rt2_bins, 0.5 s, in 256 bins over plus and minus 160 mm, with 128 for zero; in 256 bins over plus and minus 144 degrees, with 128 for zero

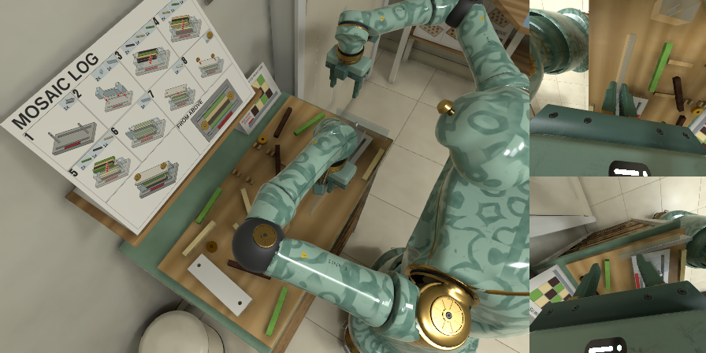R 506 -271 143, -1 -2 -100, -100 9 0, 64. L 403 24 115, -1 1 -100, 100 -8 -1, 7. Base. Camera 248 451 972, 32 -38 -87, -84 -54 -7

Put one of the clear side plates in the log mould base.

0 128 128 127 128 128 128 108 129 36 120 128 128 128 254 128 128 128
